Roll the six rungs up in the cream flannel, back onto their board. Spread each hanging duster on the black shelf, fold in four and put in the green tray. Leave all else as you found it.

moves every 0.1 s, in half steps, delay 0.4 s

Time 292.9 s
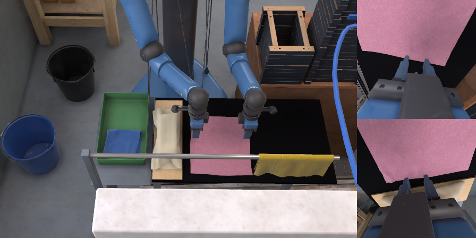C558 R523875465499600497499497400038e478826533 L576876465500600497501503600039e565834544

R500500500
hold
hold
R500502500 L500502500
R500508500 L501508499
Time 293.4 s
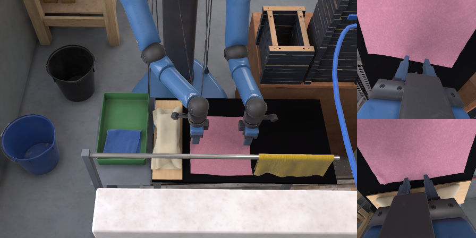C558 R523877461500600500499500400038e480823528 L576877460499600500501500600039e565832537

R499512499 L500514497
R499516496 L500516494
R499520496 L500518494
R499522496 L500520494
R499520496 L499520496
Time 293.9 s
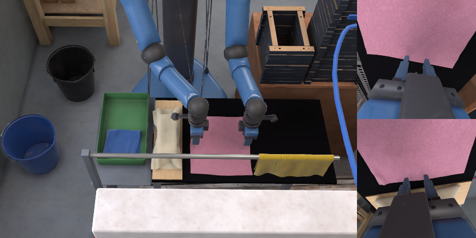C558 R523878460500600500499500400038e480823528 L576878459499600500501500600039e565832538

R500516497 L499518496
R499512499 L500514497
R500510500 L500510500
R500506500 L500506500
R500506500 L500508500
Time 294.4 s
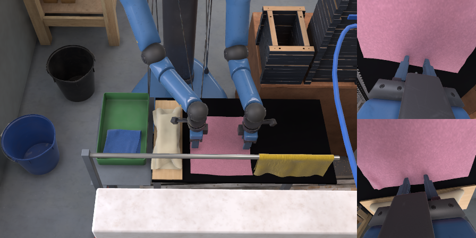C558 R522883459500600500499500400038e480823527 L576883458499600500501500600039e565832537

hold
hold
R500506500500500500493 L500508500500500500492
hold
hold
hold
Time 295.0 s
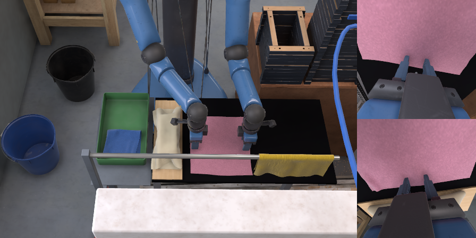C558 R522885459500600500499500400038e480822527 L576885458500600500501500600039e565832537

hold
hold
R500506500500500500493 L500508500500500500494
hold
hold
hold
